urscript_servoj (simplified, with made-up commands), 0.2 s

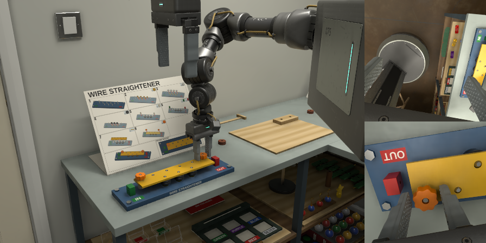R joints 94 45 -125 118 -60 -12 -154, 418 -321 60, 0 0 -100, 73 68 0, 39. L joints 149 10 -127 106 -49 49 -145, 457 107 442, 0 0 -100, 50 -87 0, 110. Torso joints 737. Base. Camera 396 734 554, 8 -94 -33, -100 -7 -3
right: servoj([1.6462, 0.7888, -2.1896, 2.0680, -1.0403, -0.2134, -2.6831])
right: rq_move(166)
left: servoj([2.6046, 0.1720, -2.2243, 1.8553, -0.8553, 0.8594, -2.5311])
left: rq_move(0)
set_torso([0.737])
set_base([0.000, 0.000, 0.0000])

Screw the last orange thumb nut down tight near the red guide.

right: servoj([1.6474, 0.7893, -2.1895, 2.0685, -1.0416, -0.2130, -2.6909])
right: rq_move(214)
set_base([0.000, 0.000, 0.0002])
